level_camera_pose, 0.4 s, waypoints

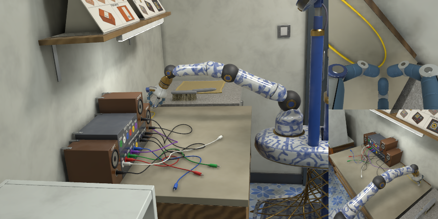R -122 646 2115, -48 84 26, 5 -27 96, 15, tips 0 -15 133, 13 8 133, -13 8 133. Base. Camera 687, -3 30 95, 100 8 0
R469662779452584526505473596015t500500500i500500500m500500500 B500500500

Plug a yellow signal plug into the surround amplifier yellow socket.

R467669782452584526505473596015
